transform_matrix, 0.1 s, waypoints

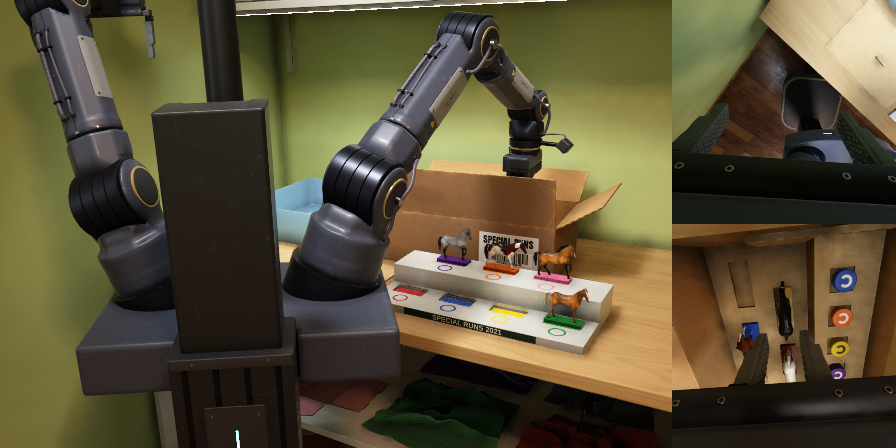R 438 -583 136, 1 0 -100, -83 55 0, 31. L 457 264 504, 0 0 -100, 0 -100 0, 110. Base. Camera -997 -123 565, 95 -3 -30, -4 -100 -4
right matrix: -0.554 -0.833 0.006 0.438 -0.833 0.554 0.005 -0.583 -0.007 -0.003 -1.000 0.136; gripper: 0.031
left matrix: 1.000 0.000 -0.002 0.457 0.000 -1.000 0.001 0.264 -0.002 -0.001 -1.000 0.504; gripper: 0.110
base: 0.000 0.000 0.000

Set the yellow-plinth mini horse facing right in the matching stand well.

right matrix: -0.554 -0.833 0.005 0.436 -0.833 0.554 0.007 -0.583 -0.008 -0.001 -1.000 0.076; gripper: 0.038
left matrix: 1.000 0.000 -0.001 0.457 0.000 -1.000 0.000 0.263 -0.001 0.000 -1.000 0.504
